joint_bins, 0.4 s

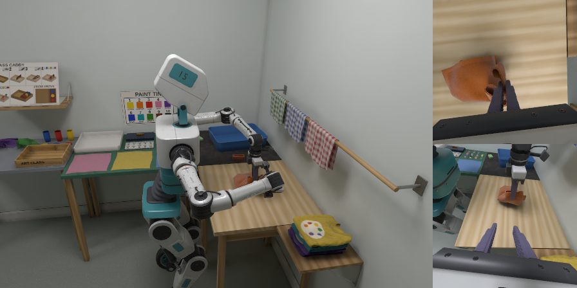R joints 65 85 -57 100 -49 82 110, 406 -315 206, 7 70 -71, 99 -11 0, 46. L joints 98 -1 -99 76 97 -82 77, 461 -71 109, 6 0 -100, 0 -100 0, 8. Torso joints 314. Base. Camera -33 -1416 1024, 18 88 -44, 98 -18 2

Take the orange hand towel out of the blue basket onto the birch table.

128 128 128 128 128 128 128 92 112 107 123 101 121 135 124 12 128 128 128 128
